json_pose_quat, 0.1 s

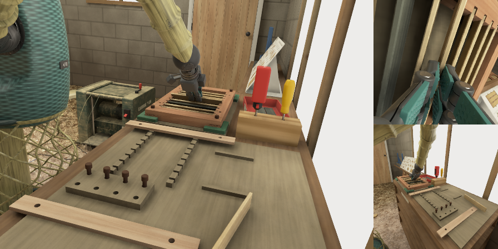R 688 36 69, 16 69 -71, 15 69 70, 5. Base. Camera 693 -976 344, -3 93 -36, 100 6 7
{"arm": {"position": [0.688, 0.036, 0.069], "rotation": [0.047, 0.100, 0.919, 0.378], "gripper": 0.005}, "base": [0.000, 0.000, 0.000]}

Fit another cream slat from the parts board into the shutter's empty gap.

{"arm": {"position": [0.689, 0.038, 0.068], "rotation": [0.048, 0.099, 0.919, 0.378], "gripper": 0.000}}
